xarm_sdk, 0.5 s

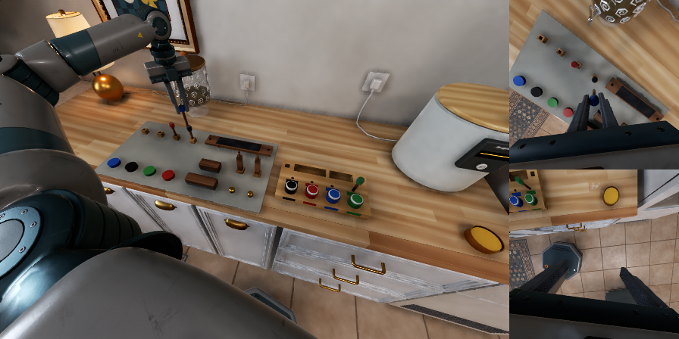R 370 -424 1227, 0 0 -100, 0 -100 0, 128. L 526 589 1115, 0 1 -100, 86 -50 0, 22. Base. Head 30 50. Camera 121 39 1504, 56 32 -77, 50 -87 0
right.set_servo_cartesian([369.9, -424.0, 1226.6, 180.0, 0.2, 0.0])
right.set_gripper_position(850)
left.set_servo_cartesian([526.2, 589.4, 1114.9, -179.8, -0.5, 59.8])
left.set_gripper_position(146)
base.move(0.0, 0.0, 0.0)
head.move(30.0, 49.9)

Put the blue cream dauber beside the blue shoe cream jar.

right.set_servo_cartesian([369.8, -424.4, 1226.5, 180.0, 0.1, 0.0])
left.set_servo_cartesian([543.8, 439.5, 1122.3, -180.0, 0.1, 59.8])
left.set_gripper_position(1)
base.move(-0.1, 0.0, 0.0)
